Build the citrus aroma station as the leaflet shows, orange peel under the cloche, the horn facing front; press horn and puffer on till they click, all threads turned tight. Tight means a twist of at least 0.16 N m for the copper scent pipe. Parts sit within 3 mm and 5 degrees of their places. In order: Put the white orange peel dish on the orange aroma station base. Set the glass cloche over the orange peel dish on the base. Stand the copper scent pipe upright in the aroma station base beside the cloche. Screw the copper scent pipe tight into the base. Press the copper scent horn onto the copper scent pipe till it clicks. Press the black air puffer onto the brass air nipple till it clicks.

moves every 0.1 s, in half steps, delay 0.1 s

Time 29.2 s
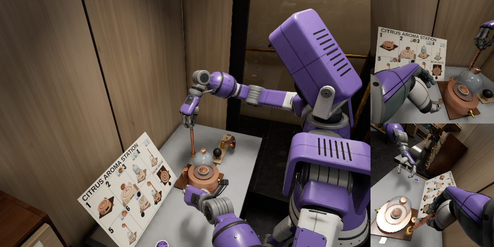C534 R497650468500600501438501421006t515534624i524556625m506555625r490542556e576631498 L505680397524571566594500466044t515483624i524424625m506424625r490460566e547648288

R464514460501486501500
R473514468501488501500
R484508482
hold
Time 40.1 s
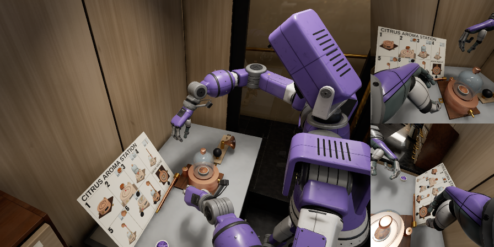C534 R489658457500600501425501434012t515533624i524561625m506560625r490540566e574609500 L506680397524571566594500466044t515483624i524424625m506424625r490460566e547648288

R500502497500414500500t500504500i500495500m500495500
R499502496500454500500t500504500i500495500m500495500
R500500500500486500500t500504500i500495500m500495500
Rt500504500i500496500m500496500
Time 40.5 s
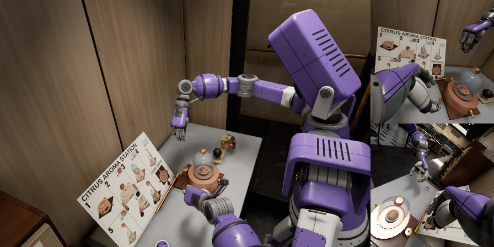C534 R489658457499600500471500404002t515538624i524555626m506555625r490540566e565614492 L505680397524571566594500466044t515483624i524424625m506424625r490460566e547648288

Rt500504500
Rt500505499i499496499m500497499
R499502499501526499500t501513495i498493497m499493497r500500497
R500502500501568499500t501514494i498493497m499493496
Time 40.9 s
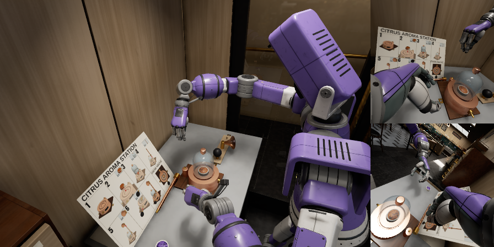C534 R489658458499600500472500404000t515541625i524551626m506551625r490540566e564614492 L505680397524571566594500466044t515483624i524424625m506424625r490460566e547648288

R501500501500596500500t500504498i499498499m500498499r500500497
R501498501499600501500t500502499r500500497
R501498499499596501500r500500497
R500500497500590503500r500501498
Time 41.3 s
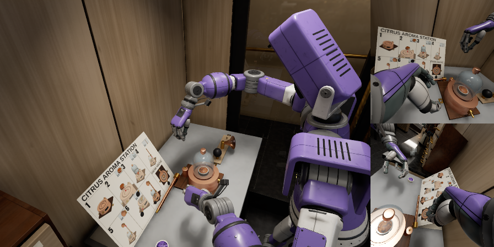C534 R489658458501600501424501435000t515542624i524550625m506550625r490540562e574612500 L506680397524571566594500466044t515483624i524424625m506424625r490460566e547648288

R499500499500590503500
R499500499499594501500
R500498500499602501500
R499498499500608500500
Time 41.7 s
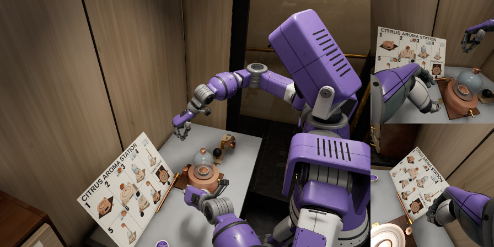C534 R489658458500600501400500494000t515542624i523550625m506550625r490541560e576606501 L505680397524571566594500466044t515483624i524424625m506424625r490460566e547648288

R499498499500612500500e438486446
R499500499500614500500
R500500500503616500500
R500504500501614499500e429504419
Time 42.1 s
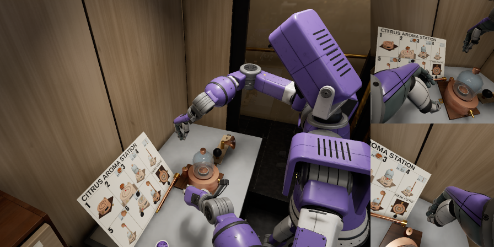C534 R489657457499600499425500566000t515542624i523550625m506550625r490541560e565603491 L505680397524571566594500466044t515483624i524424625m506424625r490460566e547648288

R501502499501612499500e435492413
R501500499500614497500e442474404
R501500499500616497500e449470395
R501496499500610500500e458488400
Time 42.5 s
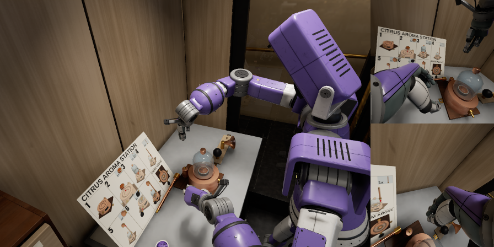C534 R489658458500600500497500600000t515542624i523550625m506550625r490541560e552602474 L505680397524571566594500466044t515483624i524424625m506424625r490460566e547648288

R500500497500596500500
R501502499501584499500e472522415
R501504499501558499500t501501500i500501500m500501500r500500501
R499496501501522501500t500495500i501507500m500507500r500499503
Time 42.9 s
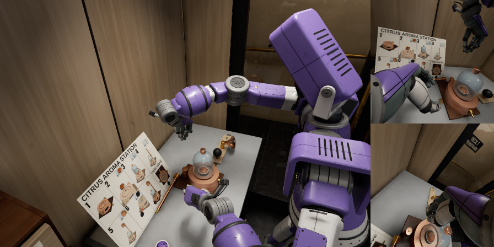C534 R489659457500600500564500577000t515542624i523550625m506550625r490541560e544603455 L505680397524571566594500466044t515483624i524424625m506424625r490460566e547648288

R501500501500478500500t500489500i502512500m500512500r500499505
R500502503500440500500t500488500i500512500m500512500r500499505e520478560
R500500500500416500500r500500503
R499498501500402500500e536456575
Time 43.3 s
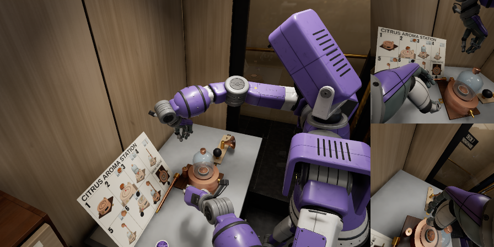C534 R489658458500600501557499582013t515533624i525561625m506561625r490540565e545601457 L505680397524571566594500466044t515483624i524424625m506424625r490460566e547648288

R500500500499396499500
R501498499499390499500
R501500499499388499500
R500500500500388500500
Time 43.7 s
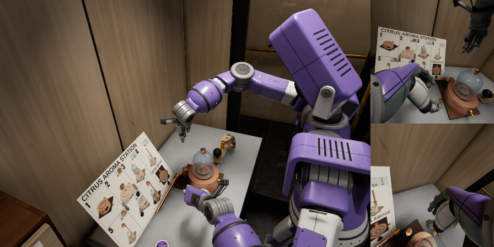C534 R489658458500600501487499599020t515529624i524564625m506564625r490540566e553593473 L505680397524571566594500466044t515483624i524424625m506424625r490460566e547648288

R500500500500388500500
R500500500499390499500e567500577
R500500500499390499500
R501500501497394500500
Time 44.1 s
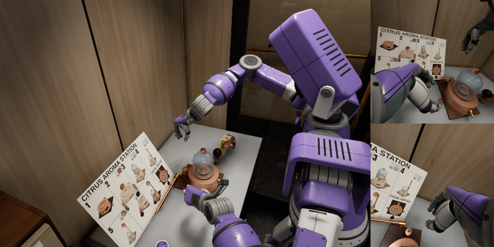C534 R489658457500600501419500559020t515529624i524564625m506564625r490540566e566592489 L505680397524571566594500466044t515483624i524424625m506424625r490460566e547648288

R501498501497398500500e552518545
R500500503497408500500
R497500503499416501500
R496502501497420500500t500502500i500497500m500497500
